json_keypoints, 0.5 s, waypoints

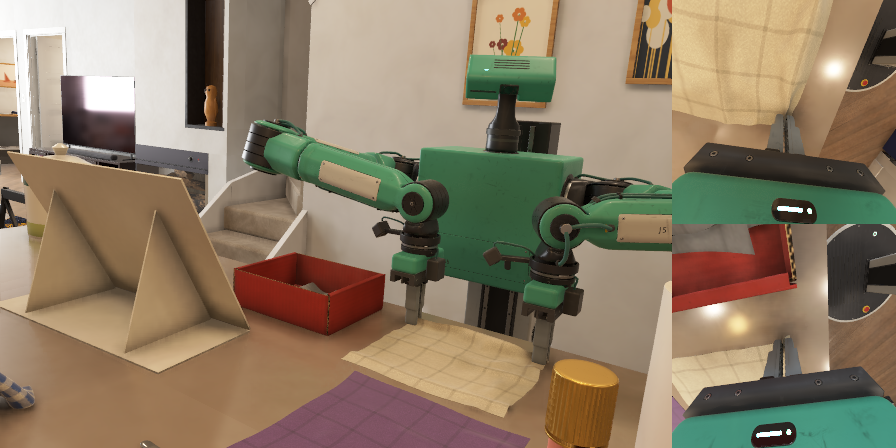R 466 15 933, 0 0 -100, -100 1 0, 5. L 474 240 933, 0 0 -100, -100 1 0, 4. Base. Camera 1329 427 1286, -81 -55 -20, -57 82 6
{"right": {"points": [466.2, 14.9, 1053.3, 478.3, 15.3, 933.3, 453.8, 15.6, 933.3]}, "left": {"points": [474.1, 240.5, 1053.3, 462.6, 240.3, 933.3, 486.3, 240.1, 933.3]}, "base": [0.0, 0.0, 0.000]}

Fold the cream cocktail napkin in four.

{"right": {"points": [469.6, 15.0, 1049.5, 479.5, 15.0, 929.5, 459.5, 15.3, 929.5]}, "left": {"points": [478.2, 240.2, 1049.3, 468.6, 240.1, 929.2, 488.6, 239.8, 929.3]}}
